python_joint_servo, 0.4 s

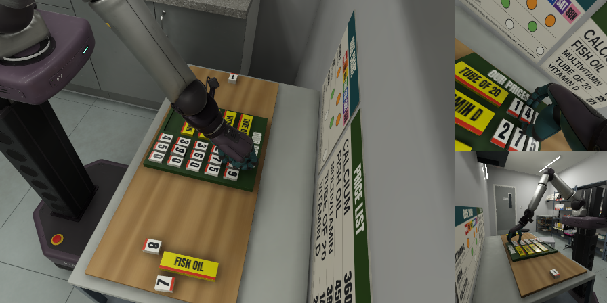R joints 21 51 15 102 15 -9 -31, 603 -54 45, 0 0 -100, 100 0 0, 37, tips 14 21 124, 24 72 125, 6 73 125, -10 43 55, -22 42 51. Torso joints 780. Base. Camera 642 -515 682, -8 61 -79, 97 22 7
arm.servo_j([0.361, 0.890, 0.255, 1.779, 0.267, -0.151, -0.535])
arm.gripper.move(0.037)
arm.move_thumb(0.014, 0.021, 0.124)
arm.move_index(0.024, 0.072, 0.125)
arm.move_middle(0.006, 0.073, 0.125)
arm.move_ring(-0.010, 0.043, 0.055)
arm.move_little(-0.022, 0.042, 0.051)
torso.move(0.780)
base.move(0.000, 0.000, 0.000)

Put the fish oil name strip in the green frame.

arm.servo_j([0.352, 0.863, 0.245, 1.782, 0.275, -0.129, -0.531])
arm.gripper.move(0.039)
arm.move_index(0.024, 0.073, 0.125)
arm.move_middle(0.006, 0.074, 0.125)
arm.move_ring(-0.010, 0.041, 0.061)
arm.move_little(-0.021, 0.040, 0.056)
